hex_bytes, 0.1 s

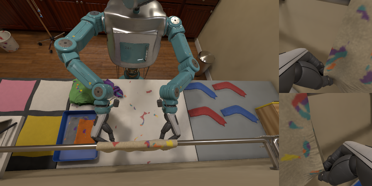R -69 568 41, 57 57 -59, -72 0 -69, 0, tips 12 40 124, 22 47 125, 5 47 125. L 144 565 47, -53 57 -63, -77 0 64, 0, tips 15 -44 125, 22 -52 126, 6 -49 126. Base. Camera 905, 8 89 45, 100 -9 0

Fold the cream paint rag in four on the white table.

800800800800800800FFF800800800800800800800800800800800800800800800FFF800800800800800800800800800800800800
